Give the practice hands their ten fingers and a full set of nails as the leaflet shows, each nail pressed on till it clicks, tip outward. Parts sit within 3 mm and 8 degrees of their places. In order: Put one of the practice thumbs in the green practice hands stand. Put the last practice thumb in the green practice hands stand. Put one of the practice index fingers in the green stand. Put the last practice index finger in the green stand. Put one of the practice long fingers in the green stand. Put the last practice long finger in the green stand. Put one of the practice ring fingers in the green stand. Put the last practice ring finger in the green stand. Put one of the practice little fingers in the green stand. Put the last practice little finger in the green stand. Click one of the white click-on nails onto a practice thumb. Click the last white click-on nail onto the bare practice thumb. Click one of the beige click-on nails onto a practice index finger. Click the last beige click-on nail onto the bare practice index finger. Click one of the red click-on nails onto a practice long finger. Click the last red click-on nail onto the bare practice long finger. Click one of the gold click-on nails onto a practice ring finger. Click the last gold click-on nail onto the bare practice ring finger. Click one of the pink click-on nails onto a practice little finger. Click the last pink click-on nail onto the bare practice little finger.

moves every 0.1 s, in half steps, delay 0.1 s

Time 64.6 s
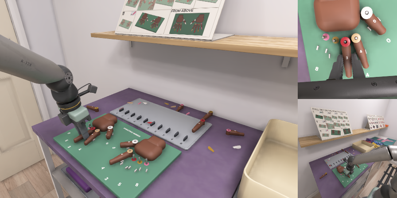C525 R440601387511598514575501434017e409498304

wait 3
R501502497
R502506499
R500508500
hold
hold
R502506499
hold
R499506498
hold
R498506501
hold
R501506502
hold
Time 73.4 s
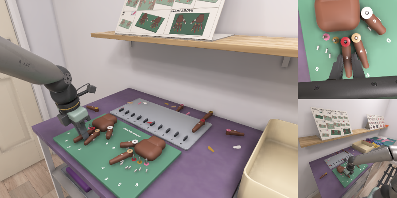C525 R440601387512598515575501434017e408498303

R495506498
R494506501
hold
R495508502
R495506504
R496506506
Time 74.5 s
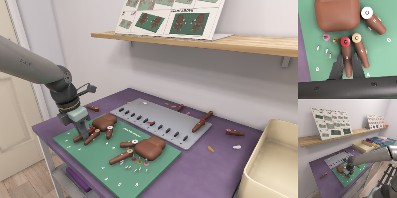C525 R440601387512598514574500433017e409498304

R503506503502502499500
R504504498502504499500
R503506497502504499500
R500506496500504500500
hold
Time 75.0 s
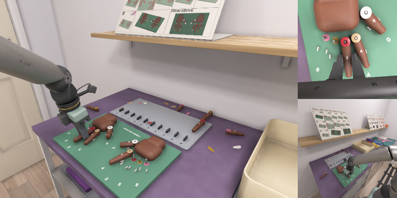C525 R440601387512598515573501432017e408498303

R500506496500500500500
R498506496498496501500
R500506496
R502506495
R501506493
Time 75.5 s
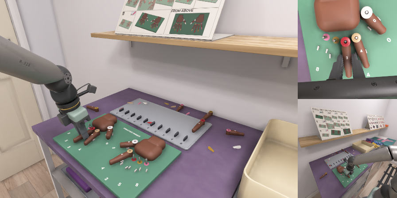C525 R440601387512598515574502433017e408498303

R503508492
R502508490499500498500
R501506488
R500500500500500500500
hold
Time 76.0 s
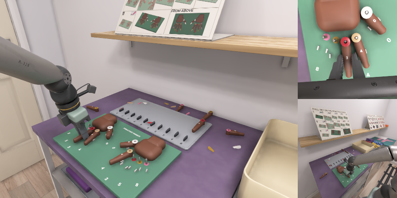C525 R440601387512598516575502433017e408498303

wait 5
R500504500
R500506500
R500508500
hold
hold
R500506500
R502506499
hold
R499506498
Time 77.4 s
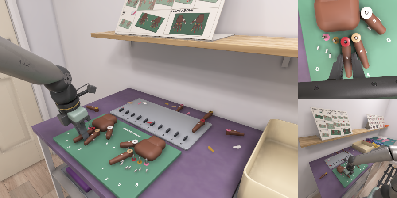C525 R440601387512598516574502433017e408498303

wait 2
R497506499
R498506501
hold
R499506503
hold
R502506504
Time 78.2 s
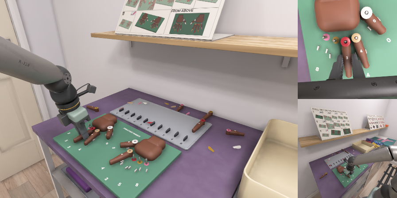C525 R440601387512598515574501433017e408498303

hold
R503506503
R504506500
hold
hold
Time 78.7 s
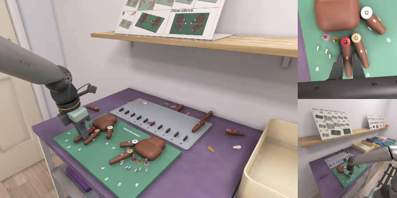C525 R440601387512598515574502433017e408498303

R505506498
R505506496
R503506497
R502506495
R501506493
R499506494
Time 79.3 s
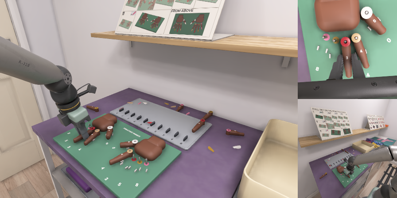C525 R440601387512598516575502433017e408498303

R498506495
hold
R495506494
R494508496
R493506499
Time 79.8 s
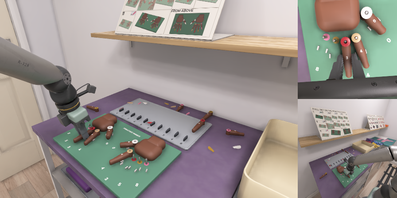C525 R440601387513598516575501433017e408498303

hold
R496506502
R499508503
R501506502
hold
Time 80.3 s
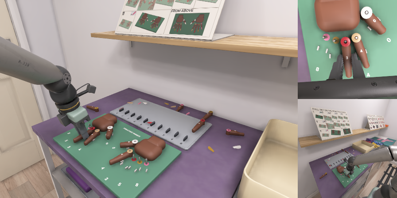C525 R440601387512598515574501433017e408498303

R503506503
R502506504500502500500
hold
R504506505
R507506506
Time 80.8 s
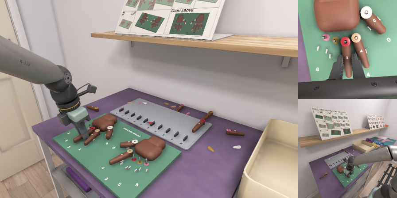C525 R440601387512598515574501432017e408498304

R507506506502500499500
R509506505
R507506501502500499500
R504506498500500500500
R503506497498500501500
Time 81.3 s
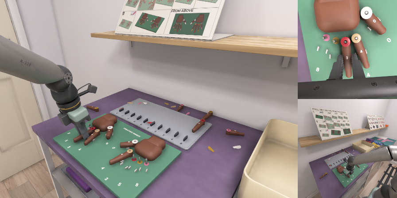C525 R440601387511598515574502433017e408498304

R504506494
R506504489
R506502489498502501500
R506500489
R505502491497502499500
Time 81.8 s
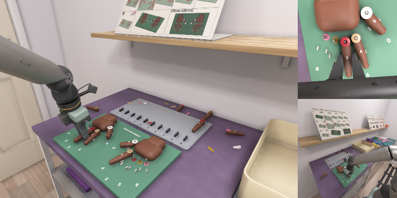C525 R440601386510598515575502434017e408498303

R504504494497496499500
R503506497498492501500
R501508497498492501500
R500508500
R498506501
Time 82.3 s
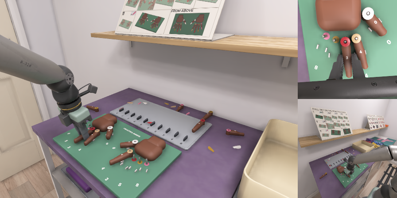C525 R440601386510598515578502437017e408498303

hold
R498506501498502501500
hold
R496506500501502502500
hold
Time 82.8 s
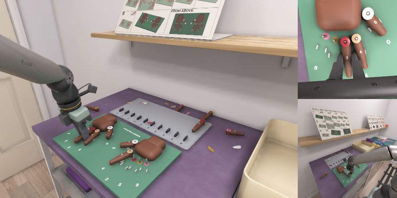C525 R440601386511598514577501436017e408498303

R493506499
R492506501
R489508500
R489506500
R488506503
